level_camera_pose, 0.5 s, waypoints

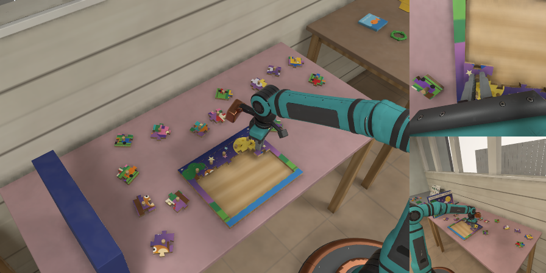R 205 1058 877, 0 100 0, -55 0 -83, 10. Camera 1099, 0 76 66, 100 0 0
R551765469500600500445500417010

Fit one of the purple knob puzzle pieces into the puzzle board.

R551767469500600500445500417000
